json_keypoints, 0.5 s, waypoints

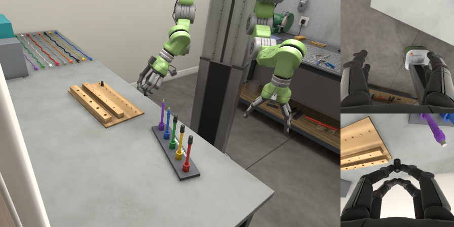R 559 -112 190, 48 -32 -82, 54 84 -1, 8, tips 18 -12 145, 18 13 145, -18 5 146, -18 -5 146. L 452 376 179, 0 0 -100, 0 -100 0, 126, tips 18 74 147, 18 -74 147, -18 -74 147, -18 74 147. Base. Camera 1311 424 670, -74 -39 -54, -51 86 8
{"right": {"points": [500.4, -73.6, 287.4, 551.0, -123.6, 189.7, 566.2, -99.8, 189.4], "thumb": [18.0, -11.8, 145.4], "index": [18.4, 12.5, 145.5], "middle": [-18.4, 4.8, 145.8], "ring": [-18.4, -5.3, 145.7]}, "left": {"points": [451.8, 376.2, 299.2, 451.5, 303.3, 179.1, 451.5, 449.4, 179.3], "thumb": [18.4, 74.0, 146.6], "index": [18.4, -74.1, 146.5], "middle": [-18.4, -74.1, 146.5], "ring": [-18.4, 74.1, 146.5]}, "base": [0.0, 0.0, 0.000]}

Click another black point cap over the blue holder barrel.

{"right": {"points": [529.4, 31.4, 314.4, 585.6, -9.9, 216.2, 595.0, 7.7, 216.3], "thumb": [18.0, 3.2, 138.5], "index": [18.4, -8.8, 134.9], "middle": [-18.4, -18.9, 132.4], "ring": [-18.4, 18.4, 132.4]}, "left": {"points": [451.8, 376.5, 299.0, 451.6, 303.5, 178.9, 451.6, 449.6, 179.0]}, "base": [-0.1, 0.0, 0.000]}
